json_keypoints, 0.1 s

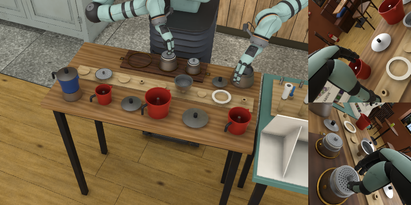R 377 12 899, 3 5 -100, 77 63 6, 26, tips 13 20 104, 18 59 105, 3 58 105. L 514 335 959, 0 -1 -100, -93 36 0, 81, tips 13 11 103, 18 -90 103, 3 -90 104. Base. Camera 1500 292 1788, -66 -20 -73, -28 96 -1
{"right": {"points": [373.2, 5.8, 1019.1, 358.8, -2.4, 898.1, 394.3, 26.9, 900.6], "thumb": [12.8, 19.8, 104.4], "index": [17.9, 58.7, 105.2], "middle": [3.2, 58.2, 104.9]}, "left": {"points": [514.3, 335.6, 1079.2, 466.8, 352.7, 959.3, 560.8, 316.9, 959.2], "thumb": [13.0, 10.8, 102.7], "index": [18.0, -90.3, 103.4], "middle": [3.4, -90.2, 104.4]}, "base": [0.0, 0.0, 0.000]}

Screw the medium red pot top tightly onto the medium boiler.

{"right": {"points": [371.0, -16.5, 1026.2, 351.0, -19.3, 904.9, 393.9, 13.3, 909.1], "thumb": [12.8, 13.8, 104.4], "index": [17.9, 64.7, 105.1], "middle": [3.2, 64.2, 104.9]}, "left": {"points": [535.5, 337.8, 1074.3, 485.7, 348.2, 954.6, 584.2, 327.5, 954.1], "thumb": [12.3, 16.0, 100.8], "index": [18.0, -94.5, 101.8], "middle": [3.4, -94.7, 102.9]}}
